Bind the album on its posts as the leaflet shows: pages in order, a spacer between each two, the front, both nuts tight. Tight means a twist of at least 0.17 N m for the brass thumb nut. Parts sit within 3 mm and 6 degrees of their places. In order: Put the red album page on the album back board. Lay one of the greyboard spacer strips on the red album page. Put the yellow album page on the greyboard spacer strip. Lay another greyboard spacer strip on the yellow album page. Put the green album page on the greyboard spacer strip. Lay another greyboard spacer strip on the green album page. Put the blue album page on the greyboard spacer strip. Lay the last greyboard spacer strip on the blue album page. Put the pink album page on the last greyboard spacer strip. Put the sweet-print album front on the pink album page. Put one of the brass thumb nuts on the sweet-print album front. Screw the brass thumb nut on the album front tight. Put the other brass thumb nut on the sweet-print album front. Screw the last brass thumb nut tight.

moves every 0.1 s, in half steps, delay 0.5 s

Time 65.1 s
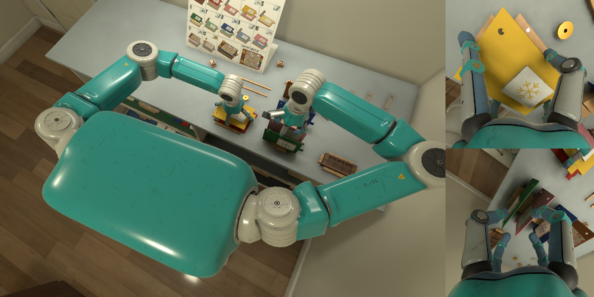C570 R540665328499600500557500582053t500467623i533500623m500533624r467500623e592611278 L495698361504599514545485588093t500555623i586500617m500449623r420500620e423631371

hold
L500490500
L500482500
hold
L499492498
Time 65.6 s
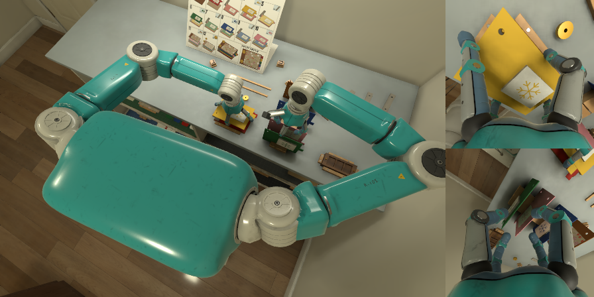C570 R540665328499600500557500582053t500467623i533500623m500533624r467500623e592611278 L495697360504599514545486588093t500555623i585500617m500449623r420500620e423631371

hold
hold
hold
hold
hold
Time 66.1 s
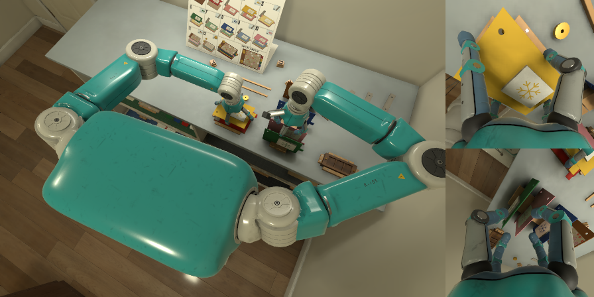C570 R540665328499600500557500582053t500467623i533500623m500533624r467500623e592611278 L495695361504599514545486588093t500555623i585500617m500449623r420500620e423630371

L502498499501500497500
L504496500500500496500
L502496499498500497500
L502498499499500498500
hold
L499498498
hold
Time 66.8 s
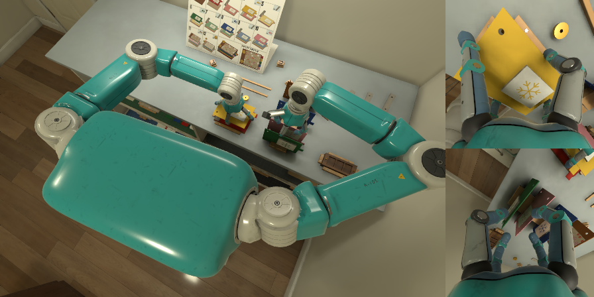C570 R540665328499600500557500582053t500467623i533500623m500533624r467500623e592611278 L495695361505599514545485588093t500555623i585500617m500449623r420500620e423630371

hold
hold
hold
hold
hold
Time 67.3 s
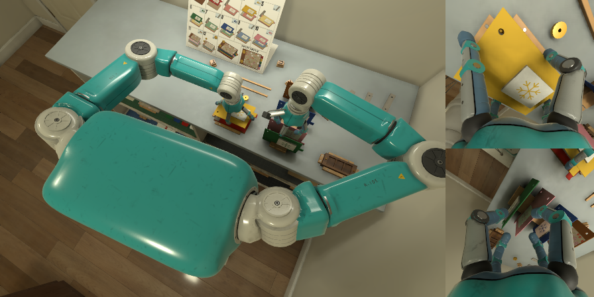C570 R540665328499600500557500582053t500467623i533500623m500533624r467500623e592611278 L496695361506599514545485588093t500555623i585500617m500449623r420500620e423630372

L499498498500498500500
L499500498
L499502498
L499504498
L499502498
L499502498
hold
L499502498
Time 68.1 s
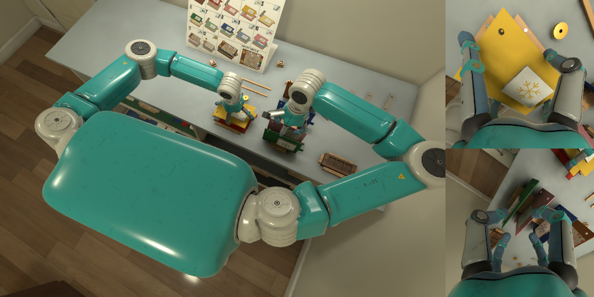C570 R540665328499600500557500582053t500467623i533500623m500533624r467500623e592611278 L495696361506599514544485589093t500555623i585500617m500449623r420500620e423631372

L500504500
L500506500
L501506497
L499506498
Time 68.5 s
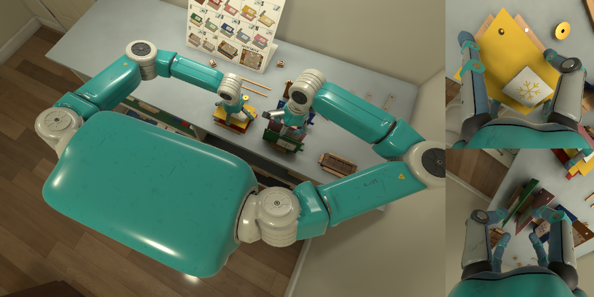C570 R540665328499600500557500582053t500467623i533500623m500533624r467500623e592611278 L495697361506599514544485589093t500555623i585500617m500449623r420500620e423631371

hold
hold
L499498498
hold
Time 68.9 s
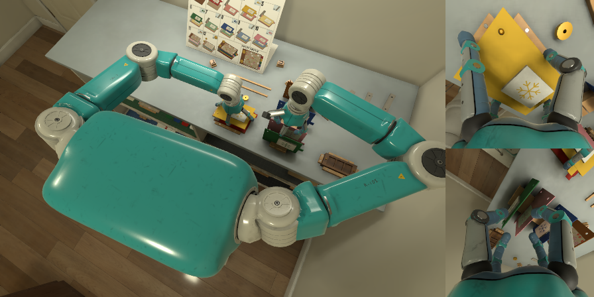C570 R540665328499600500557500582053t500467623i533500623m500533624r467500623e592611278 L495698361506599514544485589093t500555623i585500618m500449623r420500620e423632371

Lt500495500i503500498m500506501
Lt500498500i501500500m500502500
Lt500501500m500499500r499500500
Lt500502500m500498500r499500500
Lt500503500i499500501m500497500r501500500
Lt500504500m500496500r501500500
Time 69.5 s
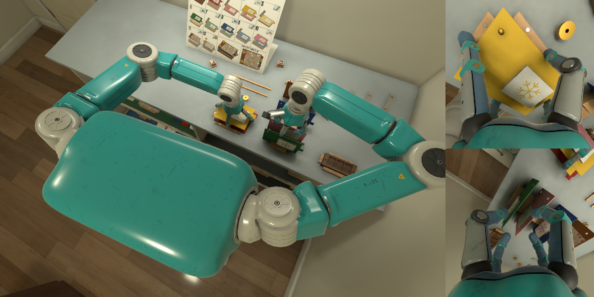C570 R540665328499600500557500582053t500467623i533500623m500533624r467500623e592611278 L495699361506599514544485589093t500555623i585500617m500449623r420500620e423632371

Lt500510500i505500496m500487500r493500495
Lt500507500i506500496m500489500r489500493
Li505500497r489500493
Li508500494r492500494
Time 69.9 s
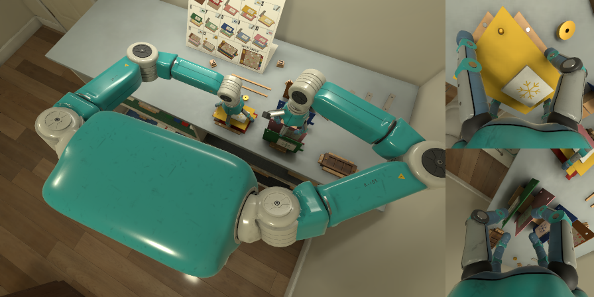C570 R540665328499600500557500582053t500467623i533500623m500533624r467500623e592611278 L495699361506599514544485589098t500558623i586500617m500446623r419500620e423633371

Li507500494r493500495
Lr495500496
L500494500i503500497
L500480500i503500497
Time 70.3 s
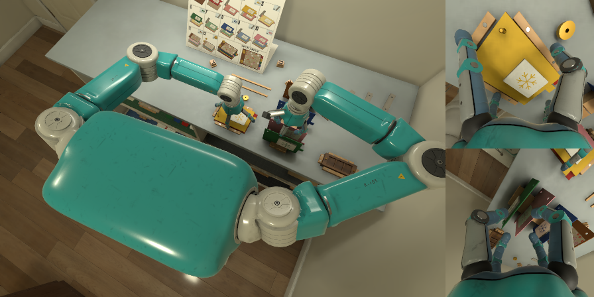C570 R540665328499600500557500582053t500467623i533500623m500533624r467500623e592611278 L495699361506599514544485589118t500566623i589500614m500435623r411500614e423632371

L497464499i503500497r498500498
L482442506i503500497
L463430515497500502500t500502500m500497500
L431436532495500503500i503500497
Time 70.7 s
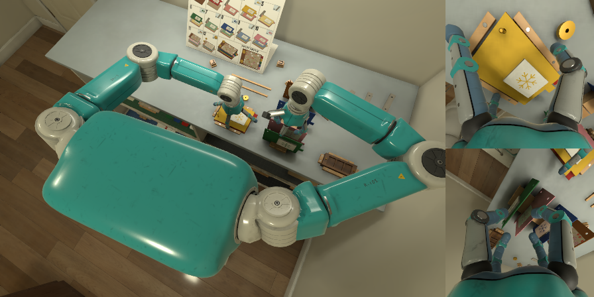C570 R540665328499600500557500582053t500467623i533500623m500533624r467500623e592611278 L495699361506599514544485589118t500566623i594500611m500434623r404500609e423632371

L404450543493500504500t500502500
L390458549492500502500
L387458548493502504500
L389458547493502504500
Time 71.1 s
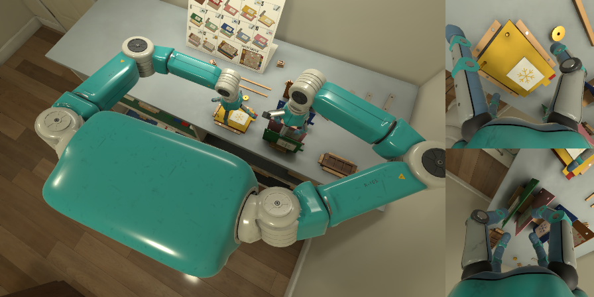C570 R540665328499600500557500582053t500467623i533500623m500533624r467500623e592611278 L491688363506599513544486589120t500567623i593500611m500433623r405500610e418626374

L390458549491500505500
L390460549491500505500
L391460548493500504500
L413468538495500503500
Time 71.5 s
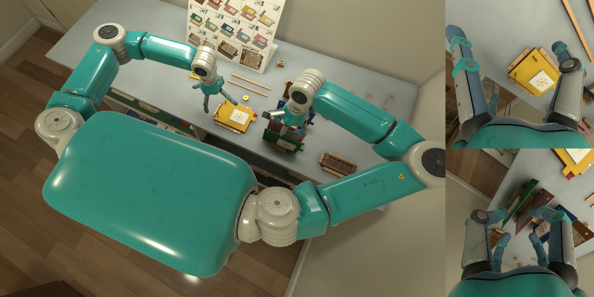C570 R540665329499600500557500582053t500467623i533500623m500533624r467500623e592611278 L472680371504600509544490589124t500569623i593500611m500431623r405500610e402622380

L441476526495500503500
L470486513
hold
hold
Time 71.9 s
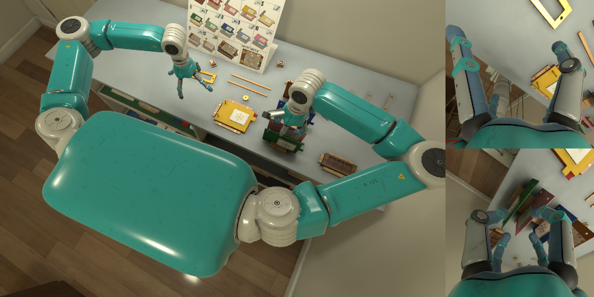C570 R540665329499600500557500582053t500467623i533500623m500533624r467500623e592611278 L449671382501600503545497589124t500569623i593500611m500431623r405500610e378616381

hold
L499498498 B500500503
B499500511
B498500524
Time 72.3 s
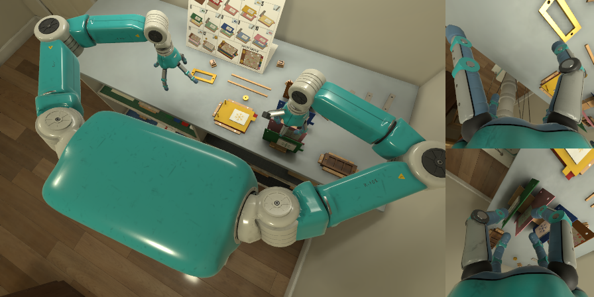C570 R540665328499600500557500582053t500467623i533500623m500533624r467500623e592611278 L438667387500600500545500589124t500569623i593500611m500431623r405500610e366612378

B496500537
R497496499 B495502546
L497498499 B495503556
B494504566
R498498501 B493505574
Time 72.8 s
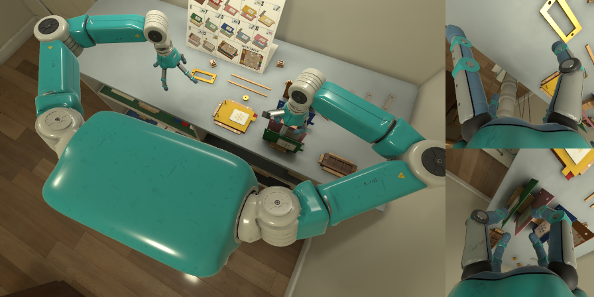C570 R540665329499600500556500583053t500467623i533500623m500533624r467500623e592611279 L437668387500600500544500590124t500569623i593500611m500431623r405500610e365612377

B493508580
L499498498 B493510583
L498498501500498500500 B493512587
B493514587
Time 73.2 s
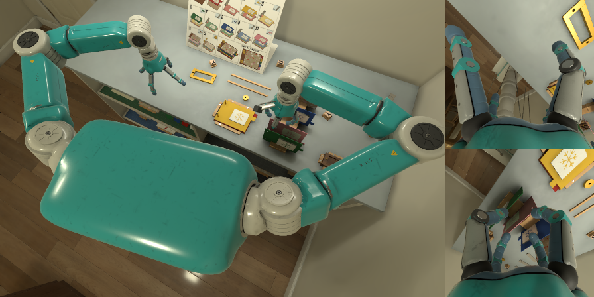C570 R530664339499600500544500590053t500467623i533500623m500533624r467500623e589611300 L420667381500600500531500595124t500569623i593500611m500431623r405500610e348612358

R499498498 B495517585
B496519582
B498521571
B498523560
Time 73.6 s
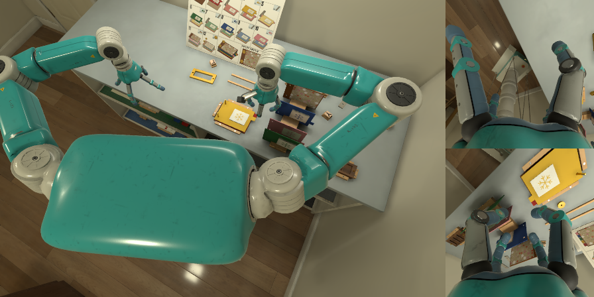C570 R515664351499600500524500597053t500467623i533500623m500533624r467500623e581611325 L399668369500600500511500599124t500569623i593500611m500431623r405500610e333612332

B499525544
R502498499 B499527530
R502498499 B500528517
L502498499500502500500
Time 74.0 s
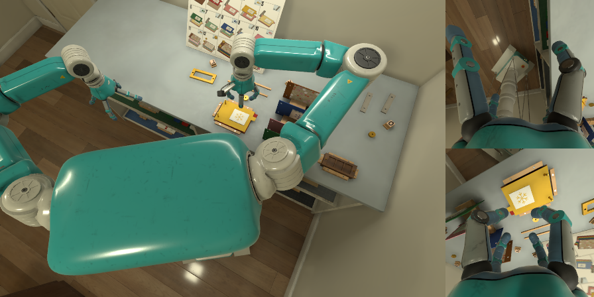C570 R499664359499600500506500600053t500467623i533500623m500533624r467500623e570611343 L382667356500600500491500600124t500569623i593500611m500431623r405500610e325612310

L503496498
hold
R502498499
R502498499
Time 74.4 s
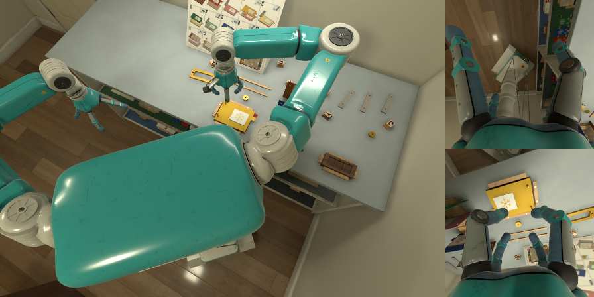C570 R487665365500600500492500600053t500467623i533500623m500533624r467500623e559611360 L371668345500600500478500597124t500569623i593500611m500431623r405500610e321612291

hold
hold
hold
hold
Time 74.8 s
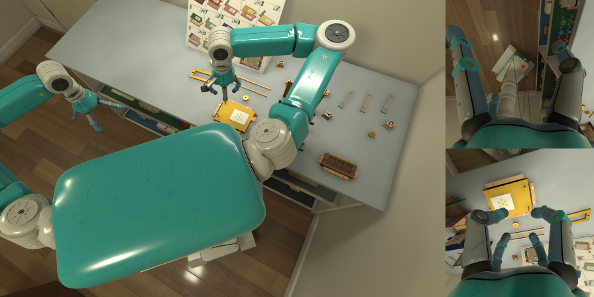C570 R486665365499600500491500600053t500467623i533500623m500533624r467500623e559611360 L370667344500600500477500597124t500569623i593500611m500431623r405500610e321612291

hold
R530502503 B500500500
R561508505
R594510509
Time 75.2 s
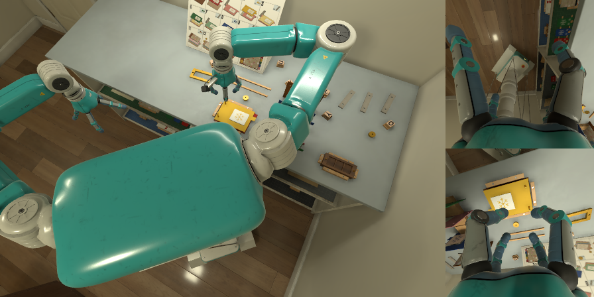C570 R487665365499600500491500600053t500467623i533500623m500533624r467500623e559611359 L371667345500600500478500598124t500569623i593500611m500431623r405500610e321612292

R615510513
R624508517500498500500
R624504517
R627500518
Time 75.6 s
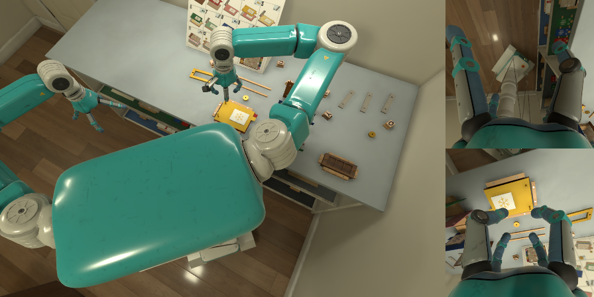C570 R491665366500600500492500600053t500467623i533500623m500533624r467500623e565610355 L371668345500600500478500598124t500569623i593500611m500431623r405500610e321612292

R626498516
R626498516
R626500516 L499498498
R629500517
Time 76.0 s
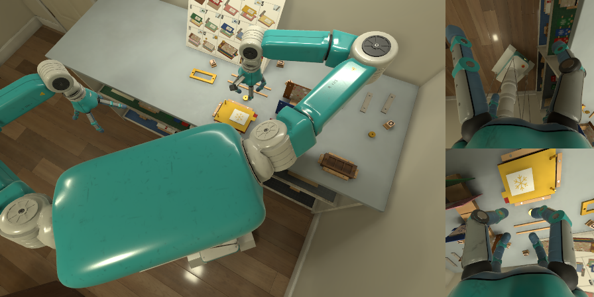C570 R515668369499600500491500600053t500467623i533500623m500533624r467500623e582602336 L371667345500600500478500598124t500569623i593500611m500431623r405500610e321612292

R626500516500498500500
R626500516
R626500516
R627500518
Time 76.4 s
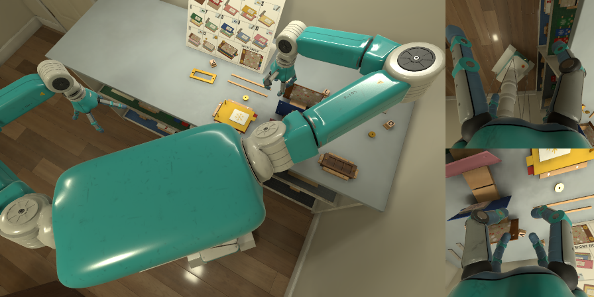C570 R539668372499600500491500600053t500467623i533500623m500533624r467500623e587594322 L371667345500600500478500598124t500569623i593500611m500431623r405500610e321612292

R626504516
R623516515
R618534514
R603560513500498500500
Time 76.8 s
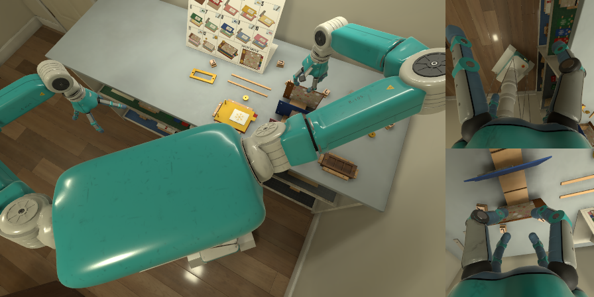C570 R569669377499600500490500600053t500467623i533500623m500533624r467500623e589587312 L371667345500600500478500598124t500569623i593500611m500431623r405500610e321612292

R590580511
R568588509
R549586504 L502496499
R525564499
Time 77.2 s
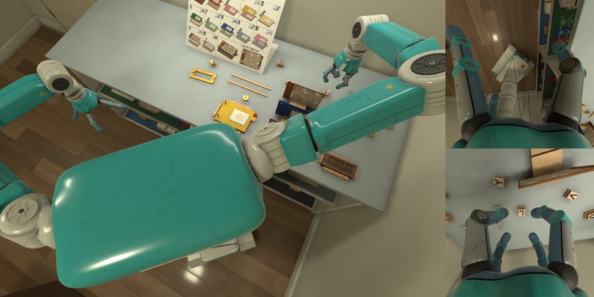C570 R596671380499600500490500600053t500467623i533500623m500533624r467500623e589591315 L371667345500600500478500598124t500569623i593500611m500431623r405500610e321612292

R509540499e494520517
R502516499
R498502501
hold
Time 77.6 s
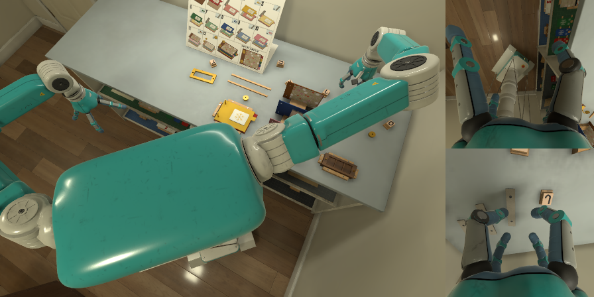C570 R612686383499600499489500599053t500467623i533500623m500533624r467500623e589601323 L371667345500600500478500598124t500569623i593500611m500431623r405500610e321612291

hold
hold
hold
hold
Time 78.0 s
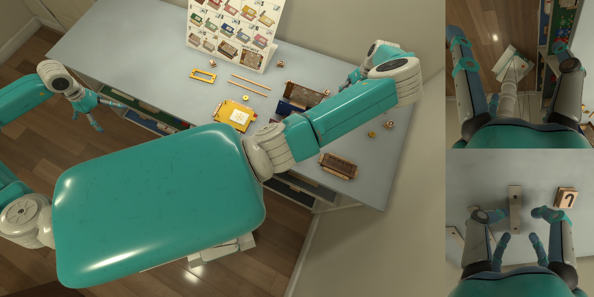C570 R615697383499600500489500599053t500467623i533500623m500533624r467500623e588607327 L371667345500600500478500598124t500569623i593500611m500431623r405500610e321612292

R501500497
R501504495500502500500
R502506492
R505508492502502499500
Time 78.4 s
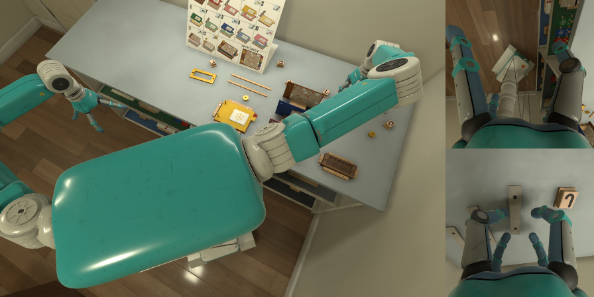C570 R615697383499600500489500599053t500467623i533500623m500533624r467500623e588607327 L371667345500600500478500598124t500569623i593500611m500431623r405500610e321612292

R505506492501502497500
R502506492
R501508495500502500500
R502510496
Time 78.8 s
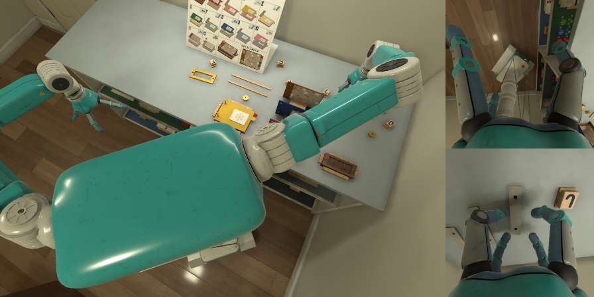C570 R616697383499600500490500599053t500467623i533500623m500533624r467500623e588607327 L371667345500600500478500598124t500569623i593500611m500431623r405500610e321612292

R501510497
R501508497
R501508497
R499508498
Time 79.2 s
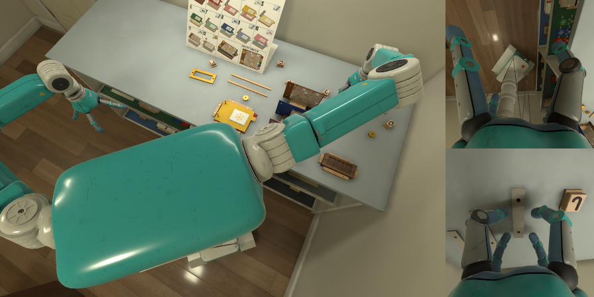C570 R616699381500600500491500600053t500467623i533500623m500533624r467500623e589607326 L371667345500600500478500598124t500569623i593500611m500431623r405500610e321612292

R500508500
R500504500
R502502499
hold
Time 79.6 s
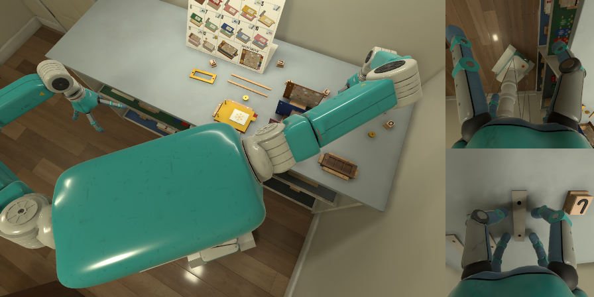C570 R616702381500600500492500600053t500467623i533500623m500533624r467500623e589609327 L371667345500600500478500598124t500569623i593500611m500431623r405500610e321612292

R500500500
R500502500
R500498500
hold
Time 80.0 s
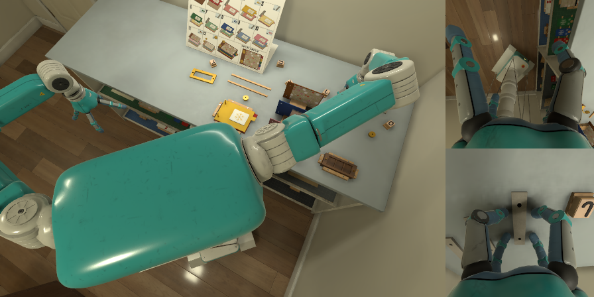C570 R616704381500600500492500600053t500467623i533500623m500533624r467500623e588610328 L371667345500600500478500598124t500569623i593500611m500431623r405500610e321612292

hold
hold
R501498497
hold
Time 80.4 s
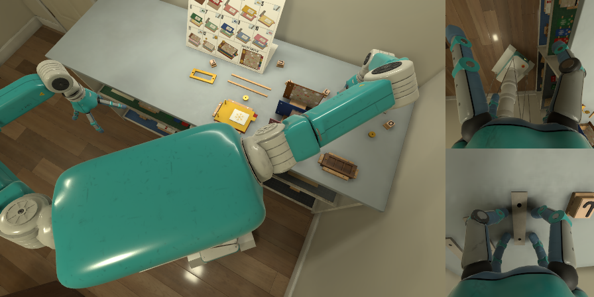C570 R617704381500600500492500600052t500467623i533500623m500533623r467500623e588610328 L371667345500600500478500598124t500569623i593500611m500431623r405500610e321612292

Rt500502500i499500500m500498500r502500500
Rt500505500i495500500m500495500r505500500
Rt500505500r505500500
Rt500505500i495500500m500495500r505500500
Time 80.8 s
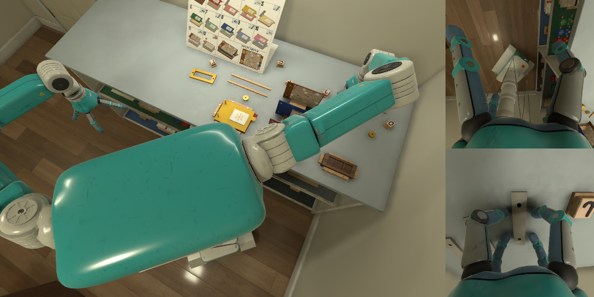C570 R616704381500600500492500600053t500467623i533500623m500533623r467500623e588610328 L371667345500600500478500598124t500569623i593500611m500431623r405500610e321612292

Rt500505500i495500500m500495500r505500500
Rt500505500i495500500m500495500r505500500
Rt500505500i495500500m500495500r505500500
Rt500505500i495500500m500495500r506500500
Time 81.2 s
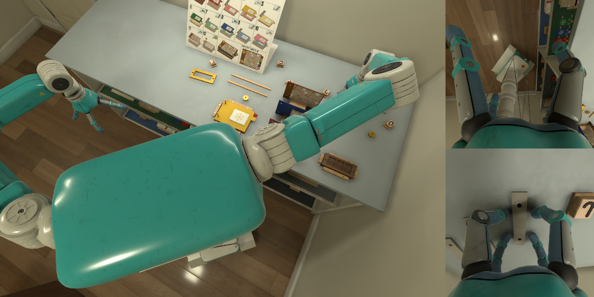C570 R616704381500600500492500600050t500469623i532500623m500532623r469500623e588610328 L371667345500600500478500598124t500569623i593500611m500431623r405500610e321612292

Rt500505500i495500500m500495500r506500500
Rt500500499i499500500m500497500r503500500
R500498500t500503498i495500497m500494497r505500497
Rt500506497i491500496m500491496r509500496
